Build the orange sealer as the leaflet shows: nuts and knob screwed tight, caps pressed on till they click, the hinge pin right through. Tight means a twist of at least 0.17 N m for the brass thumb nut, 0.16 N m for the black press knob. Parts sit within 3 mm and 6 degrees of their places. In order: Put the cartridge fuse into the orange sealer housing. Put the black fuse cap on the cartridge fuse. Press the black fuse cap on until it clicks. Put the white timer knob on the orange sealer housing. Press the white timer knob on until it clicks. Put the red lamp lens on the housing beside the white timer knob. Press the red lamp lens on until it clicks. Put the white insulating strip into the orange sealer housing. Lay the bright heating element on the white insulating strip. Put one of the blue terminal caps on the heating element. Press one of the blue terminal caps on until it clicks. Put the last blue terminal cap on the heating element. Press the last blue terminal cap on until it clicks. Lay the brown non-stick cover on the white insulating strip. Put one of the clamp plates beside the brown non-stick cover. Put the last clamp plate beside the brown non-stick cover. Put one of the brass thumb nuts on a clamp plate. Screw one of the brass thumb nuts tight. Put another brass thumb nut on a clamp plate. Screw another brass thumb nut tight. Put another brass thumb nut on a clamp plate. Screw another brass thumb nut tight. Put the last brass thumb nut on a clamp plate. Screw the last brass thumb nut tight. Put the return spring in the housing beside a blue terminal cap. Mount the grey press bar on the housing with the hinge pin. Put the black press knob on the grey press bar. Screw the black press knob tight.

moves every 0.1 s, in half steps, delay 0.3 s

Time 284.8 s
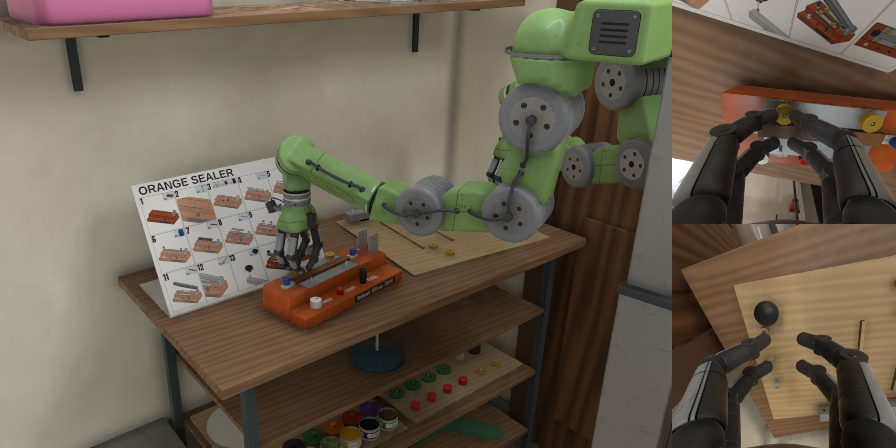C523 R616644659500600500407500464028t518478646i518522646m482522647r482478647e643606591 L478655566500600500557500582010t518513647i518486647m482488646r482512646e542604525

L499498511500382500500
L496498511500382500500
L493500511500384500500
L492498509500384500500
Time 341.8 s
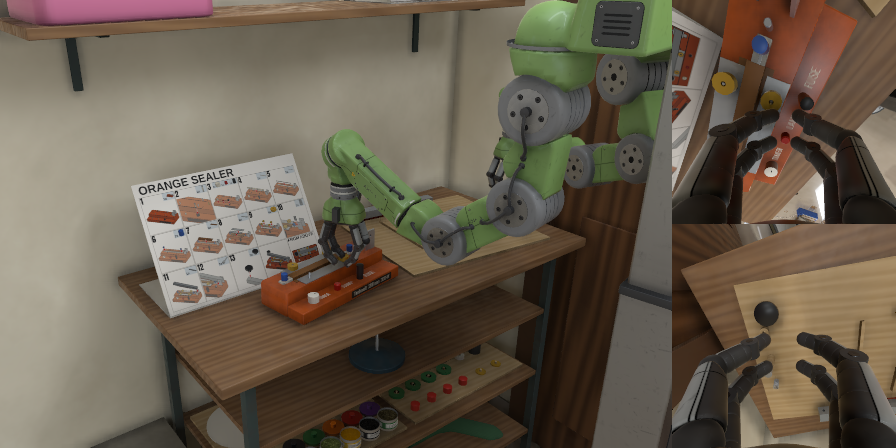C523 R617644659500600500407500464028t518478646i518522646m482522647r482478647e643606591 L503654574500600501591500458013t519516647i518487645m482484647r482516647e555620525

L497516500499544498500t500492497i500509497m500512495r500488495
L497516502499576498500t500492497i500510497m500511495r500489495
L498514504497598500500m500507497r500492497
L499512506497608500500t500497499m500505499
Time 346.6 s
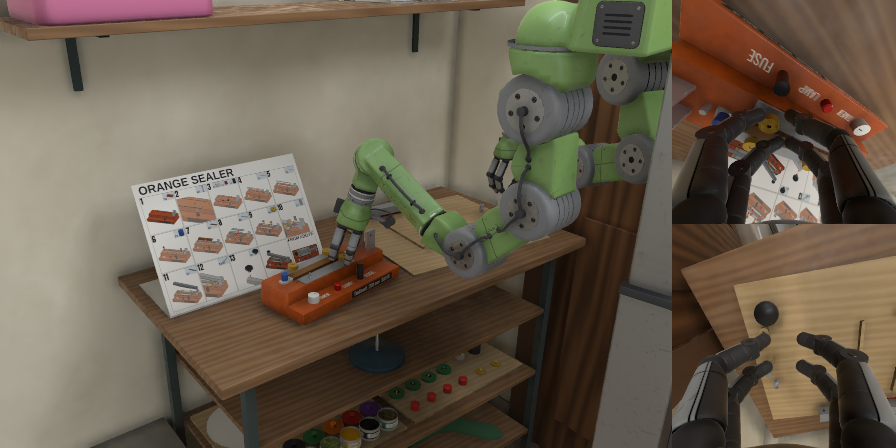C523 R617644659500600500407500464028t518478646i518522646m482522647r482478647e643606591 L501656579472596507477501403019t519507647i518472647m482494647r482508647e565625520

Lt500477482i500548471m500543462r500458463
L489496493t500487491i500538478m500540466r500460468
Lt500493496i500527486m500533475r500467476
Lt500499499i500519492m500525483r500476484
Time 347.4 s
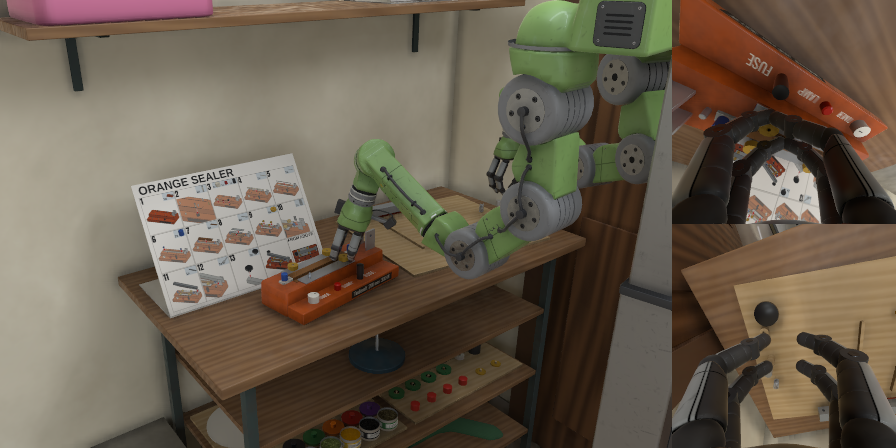C523 R617644659500600500407500464028t518478646i518522646m482522647r482478647e643606591 L502657578472596507476500403000t519492638i518484644m482496645r482506645e565625519

Lt500501501i500501501m500501500r500499500
Li500502501
Lt500499501i500503501m500502500
Li500503501r500498500
Lt500499500i500504500m500502500
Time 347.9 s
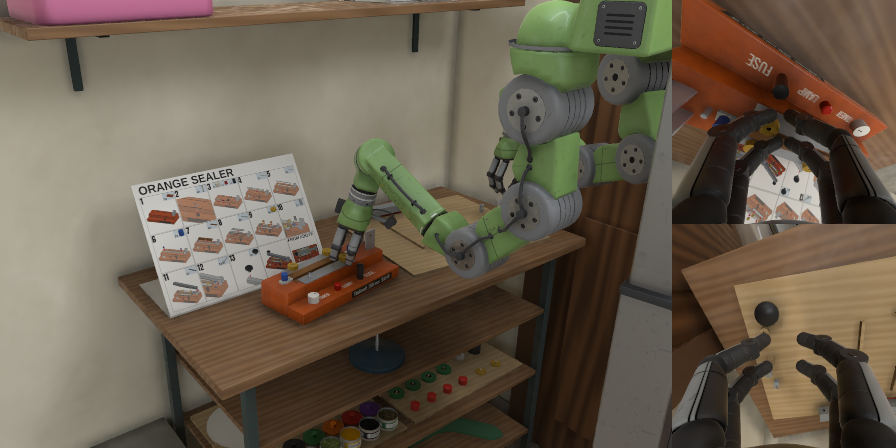C523 R617644659500600500407500464028t518478646i518522646m482522647r482478647e643606591 L502656578473596507476500403006t519506646i518485646m482492647r482508646e565625519

Lt500499500i500505500
Lt500499500i500505500r500498500
Li500505500
Li500506499m500502499
Lt500499500i500507499m500503499r500497499
Li500507499
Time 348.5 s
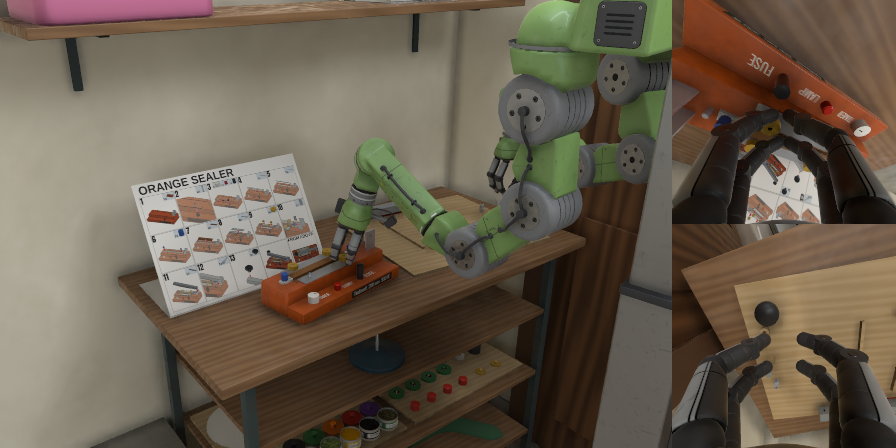C523 R617644659500600500407500464028t518478646i518522646m482522647r482478647e643606591 L502656579473596507476501403002t519505646i518487647m482493647r482507647e565625520

Li500507499
Li500507499
Lt500486493i500521489m500522489r500479489
Lt500486493i500519490m500521489
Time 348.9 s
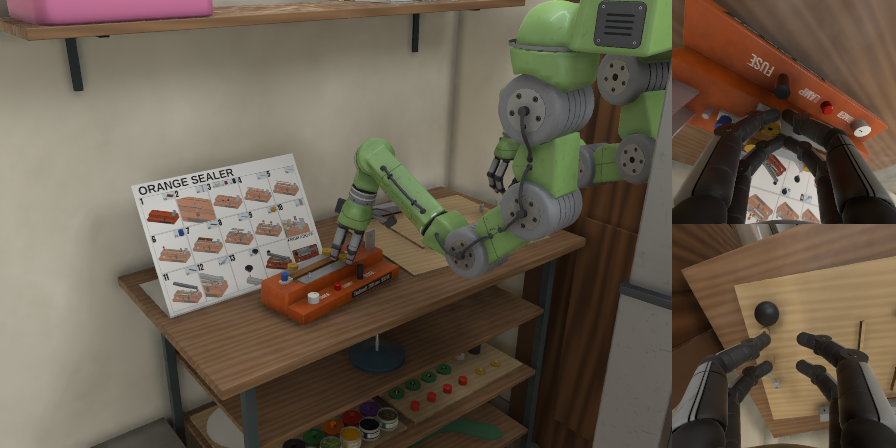C523 R617644659500600500407500464028t518478646i518522646m482522647r482478647e643606591 L502656579473596507476501403000t519504646i518489647m482493647r482507647e565625519

Lt500493497i500507496m500510496r500490496
Lt500497499i500502499m500505498r500495498
Lt500497498
Lt500497498i500501499m500505497r500495497
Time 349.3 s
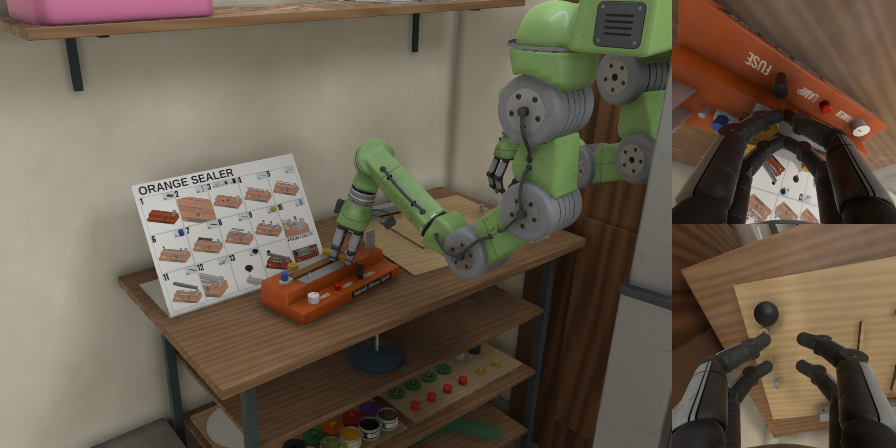C523 R617644658500600500407500464028t518478646i518522646m482522647r482478647e643606591 L501656578472596507476500403000t519504647i518494646m482495647r482506647e565625519

Lm500505497
hold
Lr500495498
Lt500497498m500505498
Li500500499
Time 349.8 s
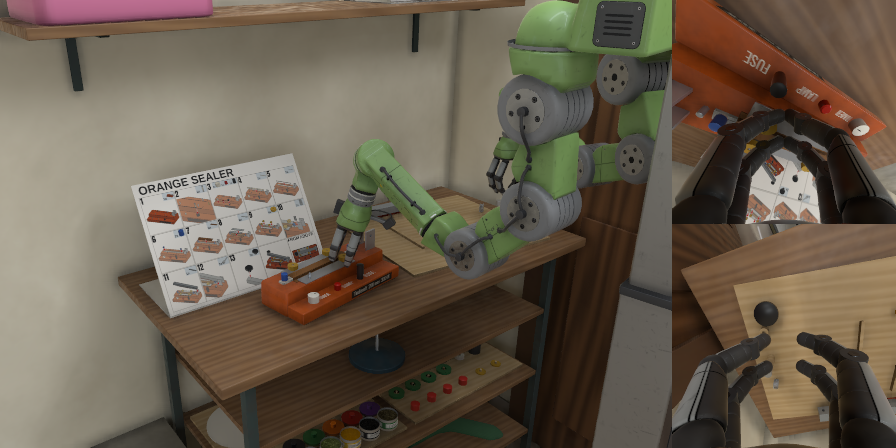C523 R617644658500600500407500464028t518478646i518522646m482522647r482478647e643606591 L501656578472596507476500403000t519506646i518494645m482494647r482506646e565625519

Lr500496498
Lm500504498
Li500499500
L494498502501508502500t500497499
L495498504501528502500
L497498505500544500500t500498499
L499498506500552500500i500499500m500504498
L502498506500546500500
L501498504500528500500
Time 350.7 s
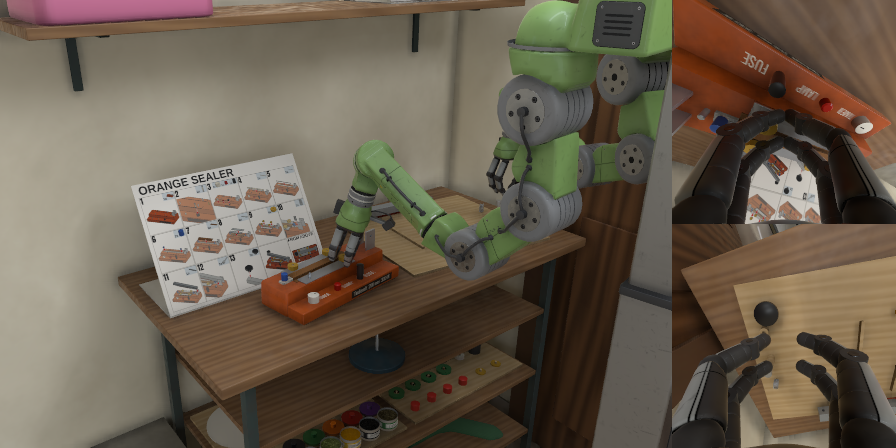C523 R617644659500600500407500464028t518478646i518522646m482522647r482478647e643606591 L501657578472596509469500405000t519506646i518494645m482494646r482506646e565625518

L501498502t500498499
hold
hold
L500498500500498500500t500499499i500499500m500503498r500498498
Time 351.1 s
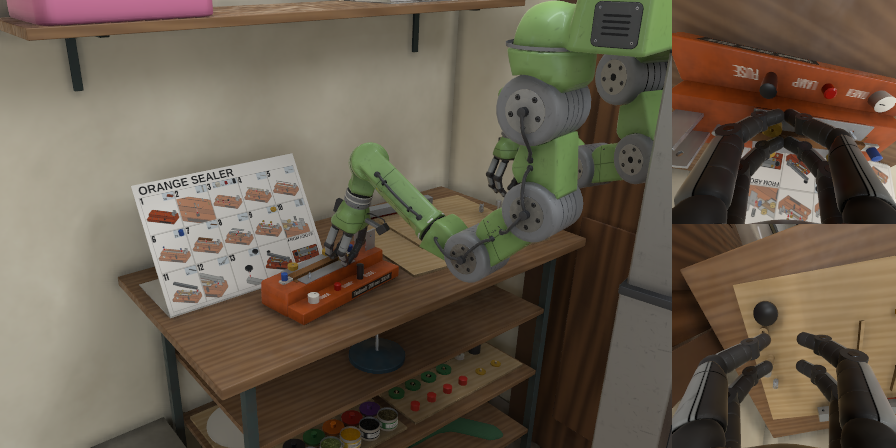C523 R616644659500600500407500464028t518478646i518522646m482522647r482478647e643606591 L501657580476596517442500418000t519506646i518493645m482494646r482506646e565625517

L499498498500494500500t500506500i500494501m500496499r500505499
L500498497500494500500t500515501i500486502m500486501r500514501
L500498500501494502500t500518501i500483502m500482501r500518501
L500498500501494502500i500483502r500514501
L500498500500488500500t500506500i500486502r500507500
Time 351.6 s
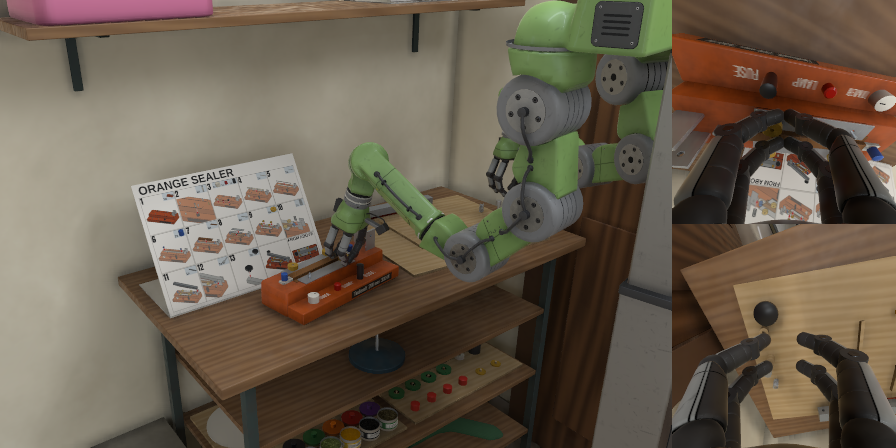C523 R616644659500600500407500464028t518478646i518522646m482522647r482478647e643606591 L501657579476596516443500418000t519507645i518492645m482493646r482507646e565625517

L499500496500458500500t500501500i500491501m500497500r500502500
L497500492500434500500t500499500i500495501
L498500494500448500500i500499500m500501500r500499500
L499500496i500502500
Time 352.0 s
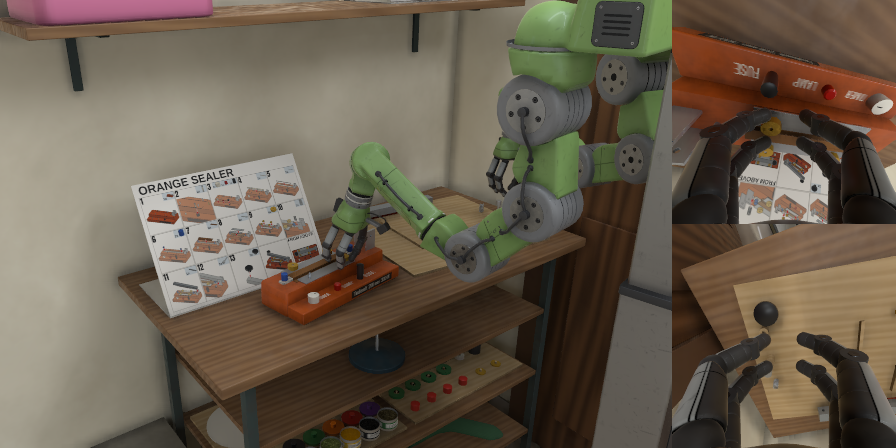C523 R616644659500600500407500464028t518478646i518522646m482522647r482478647e643606591 L501656579475596515448500415032t519524646i518477646m482477647r482524647e565625517

Lt500499500i500505500
Li500506500m500501500
L496500495t500498500i500501500m500503500r500498500
Lt500495500i500501499m500505500r500495500
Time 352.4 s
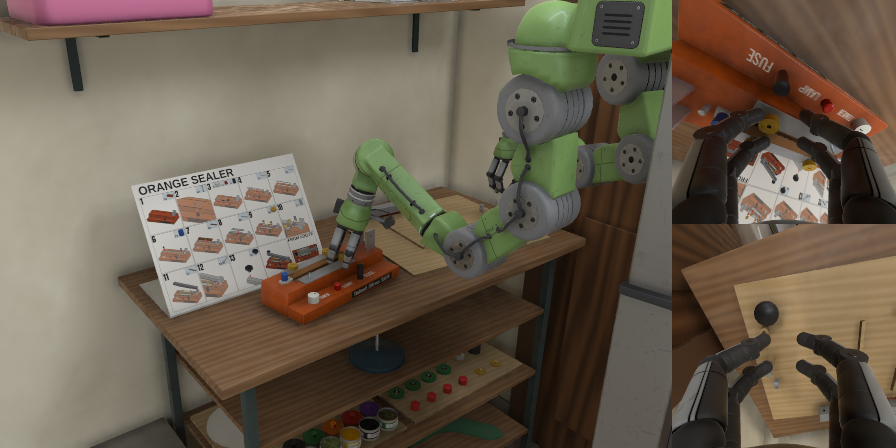C523 R617644659500600500407500464028t518478646i518522646m482522647r482478647e643606591 L501656579472596507477500403037t519524647i518471647m482476647r482523647e565625520

Lm500505500
Lt500495500m500505500r500495500
Lt500495500i500501500m500505500r500495500
Lt500495500m500505500r500495500
Lt500495500m500505500r500495500
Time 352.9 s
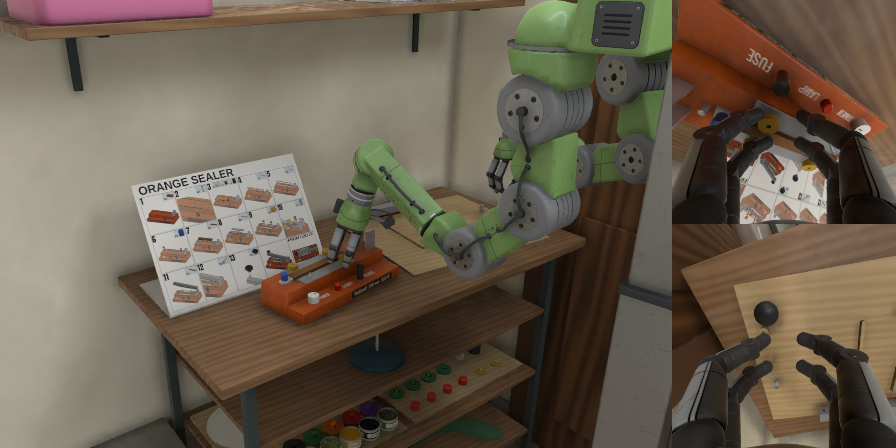C523 R617644659500600500407500464028t518478646i518522646m482522647r482478647e643606591 L501656579472596507477500403033t519519646i518470647m482481647r482519647e565625520

Lt500495500i500501500m500505500r500495500
Lt500495500m500505500r500495500
Lt500495500m500505500r500495500
Lt500495500m500505500r500495500
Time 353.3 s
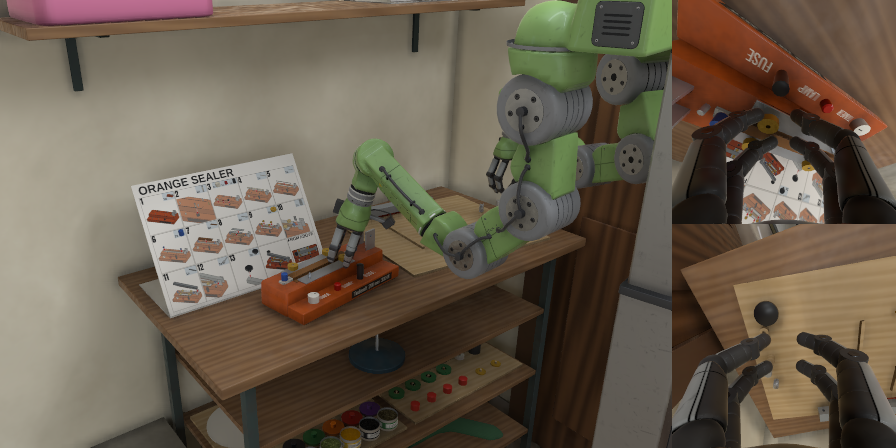C523 R617644659500600500407500464028t518478646i518522646m482522647r482478647e643606591 L501656578472596507477500403028t519513646i518470647m482486647r482514647e565625520

Lt500495500i500501500m500506500r500495500
L498498497500502500500t500498499i500506499m500505498r500496498
Lt500488493i500522493m500519489r500481489
Lt500478485i500540483m500534475r500466476
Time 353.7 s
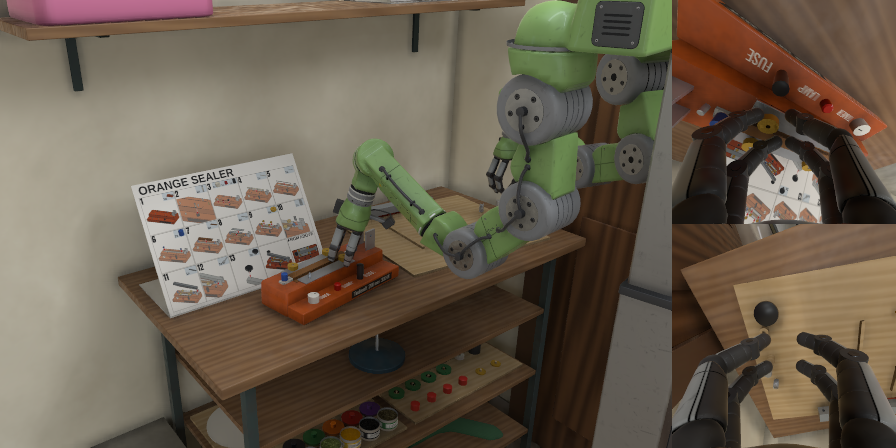C523 R616644659500600500407500464028t518478646i518522646m482522647r482478647e643606591 L501656578472596507477500403022t519507647i518470647m482492647r482509647e565625520

L496500495t500472479i500550472m500542463r500457464
L492498493500500503500t500480485m500542463
Lt500485489i500537476m500542464r500457464
Lm500543464
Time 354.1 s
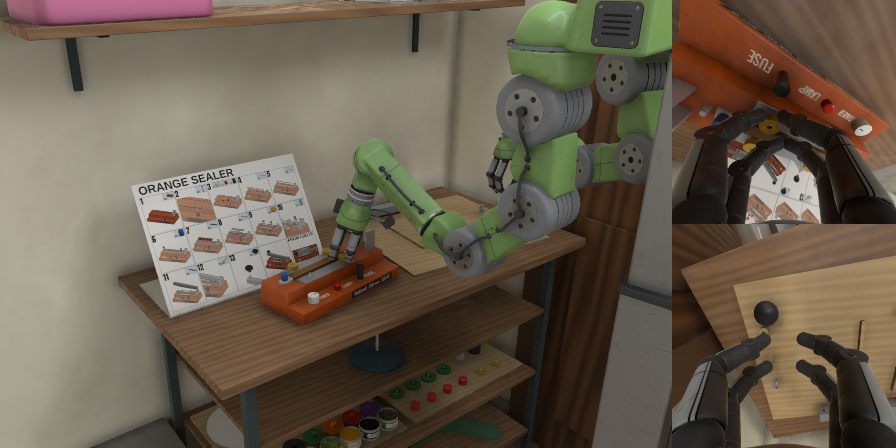C523 R617644659500600500407500464028t518478646i518522646m482522647r482478647e643606591 L501657579473596507476501403001t519495640i518477645m482495645r482505645e565625520

Lt500514509i500497503m500499502r500500502
Li500499503m500500502r500499502
Lt500514509i500501502
Li500503501
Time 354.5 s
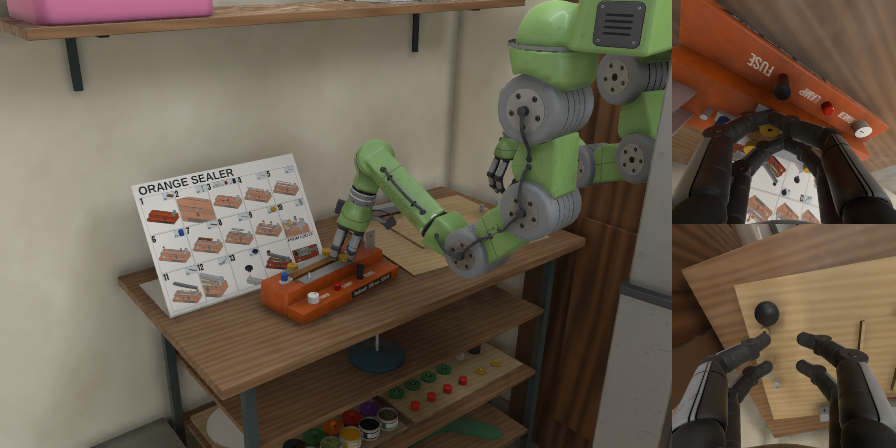C523 R617644659500600500407500464028t518478646i518522646m482522647r482478647e643606591 L502657579472596507476500403000t519489637i518484644m482496645r482505645e565625519

hold
Li500504500
Li500504500
Li500504500
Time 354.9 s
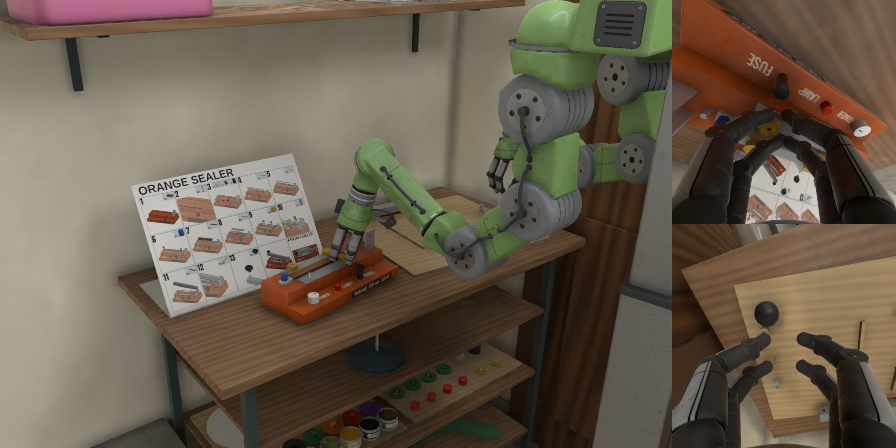C523 R617644659500600500407500464028t518478646i518522646m482522647r482478647e643606591 L502656579473596507476500403005t519504647i518483646m482493648r482507648e565625519

Li500504500
Li500505500
hold
Li500506500
hold
Li500506500
Li500507499
Li500508499
L488502494
Li500509499
hold
Li500509498
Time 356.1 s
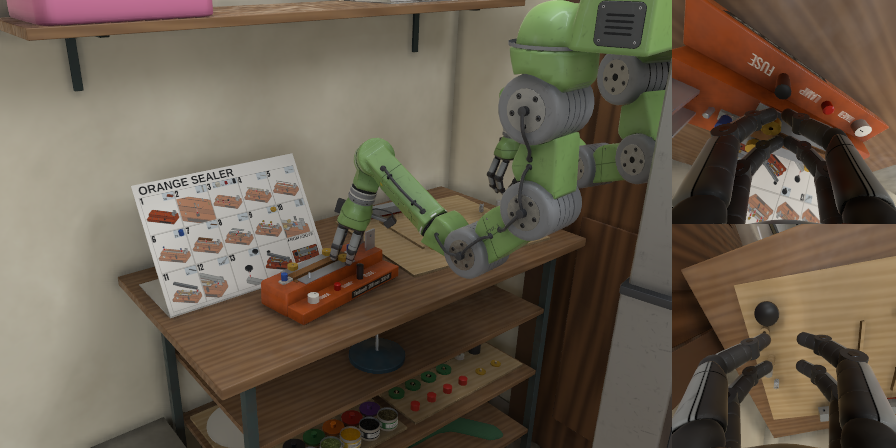C523 R617644659500600500407500464028t518478646i518522646m482522647r482478647e643606591 L502656579473596508476501403003t519504647i518485648m482493648r482507648e565625520

Lt500497498i500509496m500507497r500494497
Lt500485492i500527486m500524487r500476487
Lt500473482i500543470m500541470r500460470
Lt500471478i500548462m500546460r500454460
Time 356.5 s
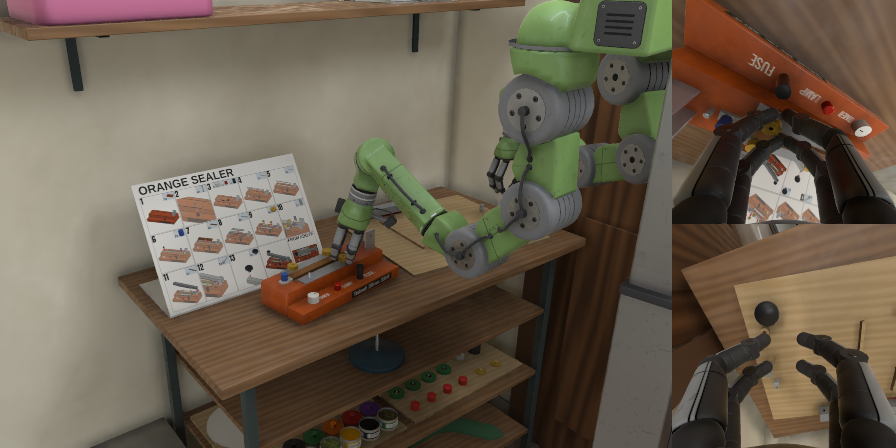C523 R617644659500600500407500464028t518478646i518522646m482522647r482478647e643606591 L502656579473596508476501403002t519504647i518486649m482493648r482506648e565625520

Lt500477484i500539473m500538470r500462470
Lt500484489i500531481m500530479r500469479
Lt500491494i500522488m500521486r500478486
Lt500498497i500512494m500512493r500488493
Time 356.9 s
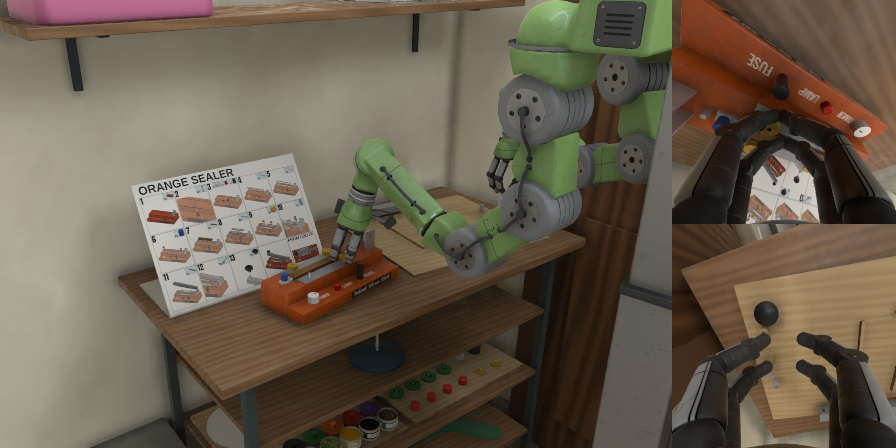C523 R617644659500600500407500464028t518478646i518522646m482522647r482478647e643606591 L502656578473596507476501403000t519499644i518490646m482495647r482504646e565625519

Lt500504500i500502499m500502498r500498498
Lr500498498
Lt500502500r500498498
L490498497500514503500m500503498
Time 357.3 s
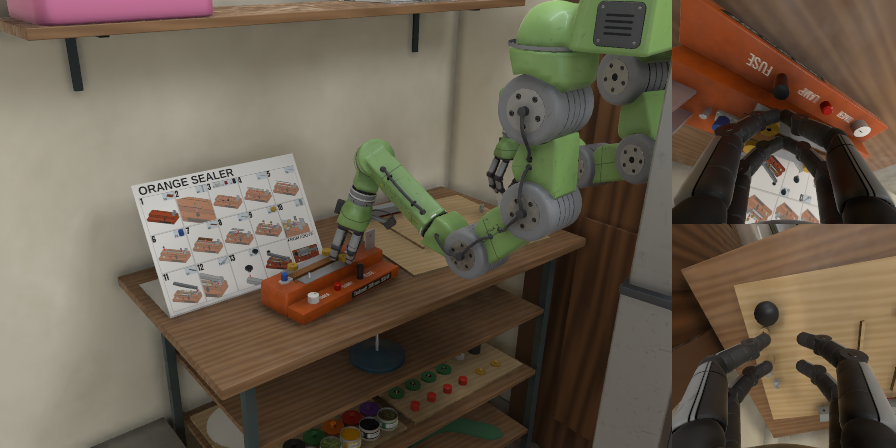C523 R617644659500600500407500464028t518478646i518522646m482522647r482478647e643606591 L502657578472596507476500403000t519502644i518491646m482494646r482505646e565625519

L491498502500536503500t500498499i500504498m500505497r500495497
L492498503501550502500t500485492i500523487m500523485r500477485
L497498502501552502500t500474482i500537472m500537470r500463470
L497498500501538502500t500475482i500537471m500537469r500463469
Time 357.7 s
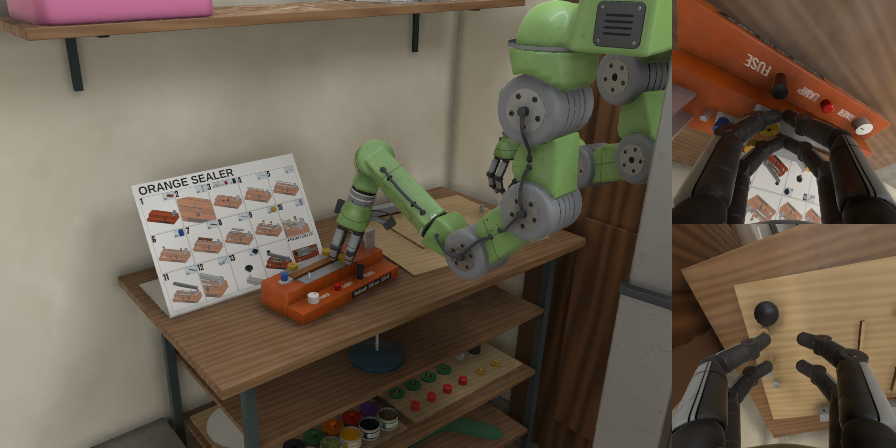C523 R617644659500600500407500464028t518478646i518522646m482522647r482478647e643606591 L502657579473596509469500405000t519505644i518491646m482493646r482506645e565625519

L499498498500518500500t500482488i500529480m500529479r500471479
Lt500489493i500520488m500520487r500480487
L502498499t500496497i500511495m500511494r500489494
Lt500502500i500503499m500503499r500497499
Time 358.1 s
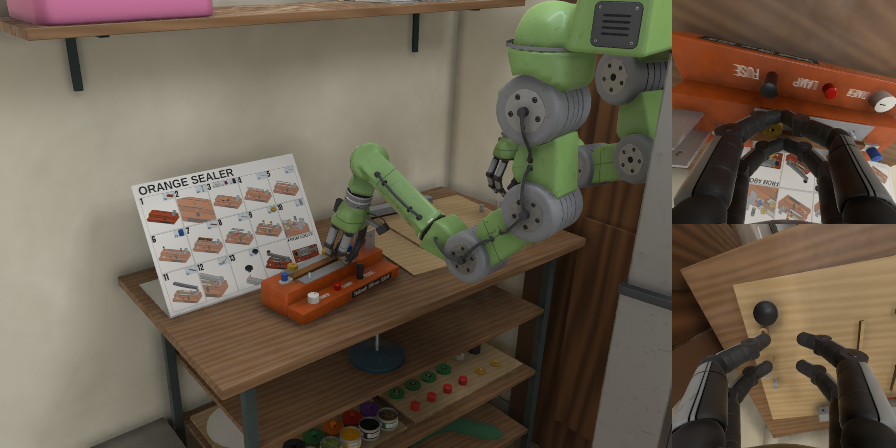C523 R616644659500600500407500464028t518478646i518522646m482522647r482478647e643606591 L501657580476596517442500418000t519501642i518492644m482495643r482504643e565625517

L502498499500498500500t500505501i500499500m500499500r500501500
L500498497500496500500t500514502i500489502m500489502r500512502
L500498497500494500500t500521502i500481503m500479502r500521502
L500500497500494500500t500519502i500481503m500480502r500521502
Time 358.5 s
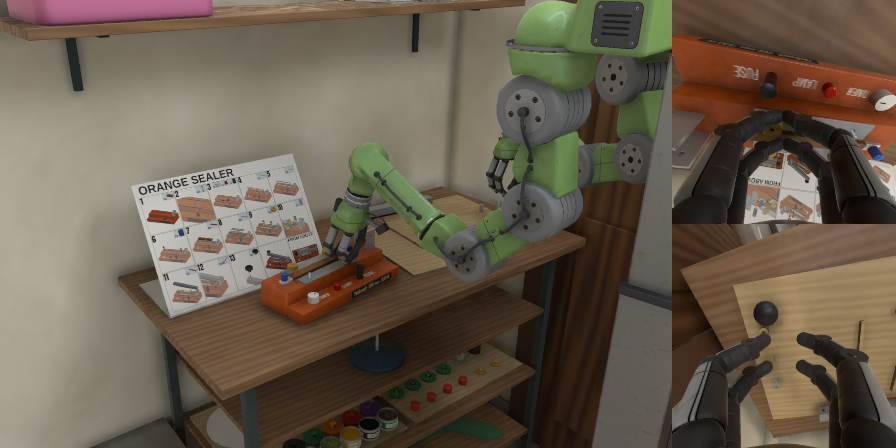C523 R616644659500600500407500464028t518478646i518522646m482522647r482478647e643606591 L501656580476596517442500419000t519505643i518492645m482494644r482506644e565625517

L500500500501494502500t500510501i500486502m500487501r500513501
L500500500501492502500t500502501m500496501r500504501
L500500497500470500500i500498500m500501501r500499501
L499500493500438500500t500498500i500501499m500502500r500498500
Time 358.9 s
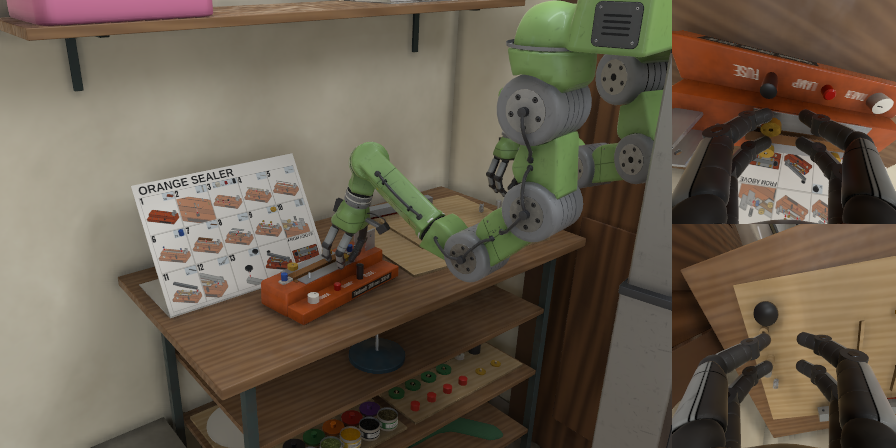C523 R616644658500600500407500464028t518478646i518522646m482522647r482478647e643606591 L501656579476596516445500416033t519525645i518477647m482475646r482525646e565625517

L498500491500442500500t500498500i500502499m500503500r500497500
L498500494500470500500i500504499
Li500505500r500498500
Lt500499501i500506500m500501500
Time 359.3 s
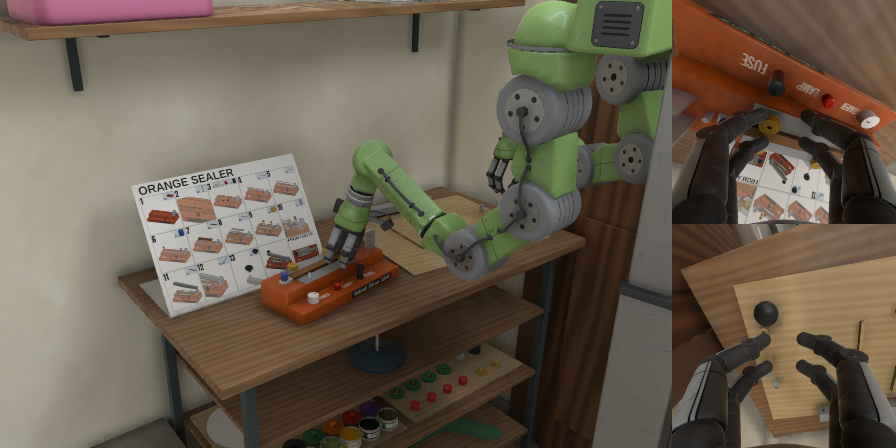C523 R617644659500600500407500464028t518478646i518522646m482522647r482478647e643606591 L501656579472596509471500404036t519525646i518473647m482475647r482526647e565625519

Lt500501501i500503500
Lt500497500i500506500m500505500r500496500
Lt500495500
Lm500506500r500495500
Lt500495500i500507499m500506500r500495500
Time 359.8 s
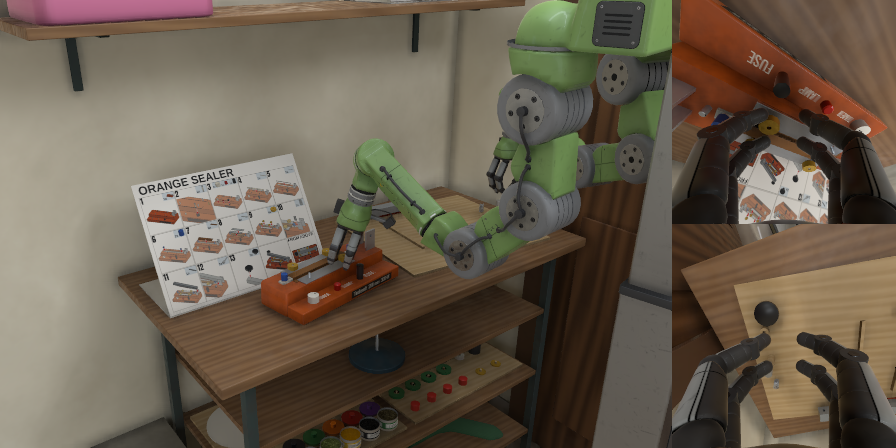C523 R617644659500600500407500464028t518478646i518522646m482522647r482478647e643606591 L501656579472596507477500403034t519524647i518474647m482476647r482523647e565625520

Lt500495500i500507499m500506500r500495500
Lt500495500m500506500r500495500
Lt500495500i500507499m500506500r500495500
Lt500495500m500506500r500495500
